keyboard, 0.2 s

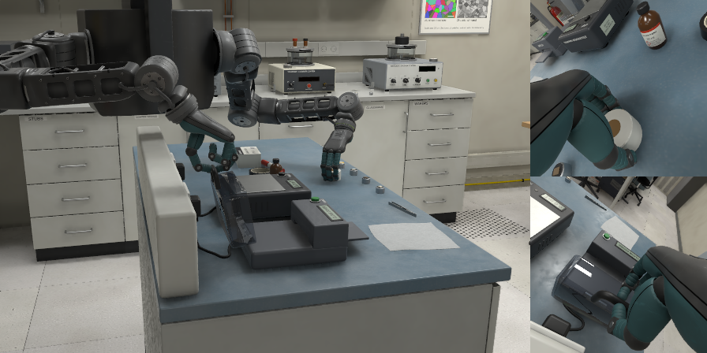R -101 315 1126, 0 100 -1, 97 0 23, 0, tips 18 36 105, 19 56 108, 6 45 62, -11 43 56. L 201 478 1719, -1 100 -2, 45 3 89, 49, tips 15 -14 124, 21 -77 125, 4 -77 125, -12 -72 122. Base. Camera 494, 0 27 96, 100 0 0

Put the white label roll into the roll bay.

L> x16 thumb 0 -2 -1 index 0 4 -1 middle 0 3 -1 ring 0 2 0
